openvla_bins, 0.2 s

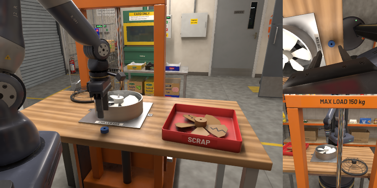R -140 62 707, 3 94 33, -9 33 -94, 56. Base. Camera 373, -2 -95 -33

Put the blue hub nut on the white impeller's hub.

128 145 130 130 141 132 131 128 128 128
